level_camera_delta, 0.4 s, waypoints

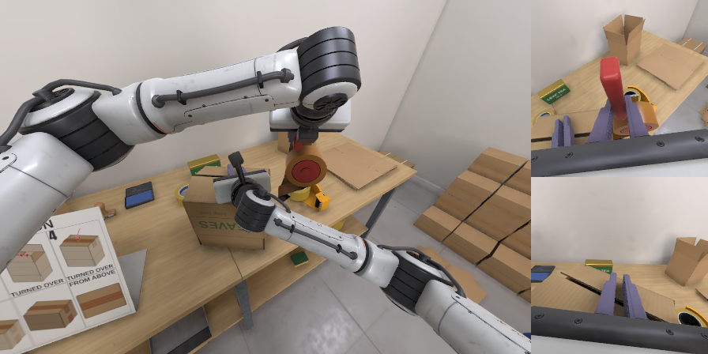R -98 328 451, -30 29 91, 95 1 31, 13. L 81 204 414, 6 66 75, 100 -2 -7, 22. Base. Camera 588, 0 63 78, 100 0 0

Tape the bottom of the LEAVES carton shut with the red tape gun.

R500520498498500499501 L500506501500500500478 B500500500
